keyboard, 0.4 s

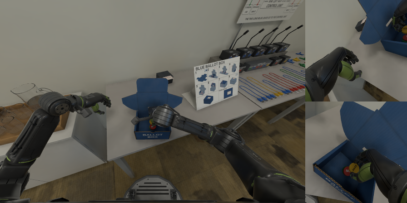R 1 491 320, -1 100 4, -21 -4 98, 32, tips 16 23 124, 21 70 125, 4 70 125, -12 64 122, -28 66 109. L -254 424 352, 7 98 17, -42 19 -89, 31, tips 15 -24 124, 21 -70 125, 4 -71 125, -13 -71 122, -28 -73 109. Base. Head 0 46. Camera 571, 0 72 69, 100 0 0

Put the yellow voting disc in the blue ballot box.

R> a1 f35 s1 x15 L> x1
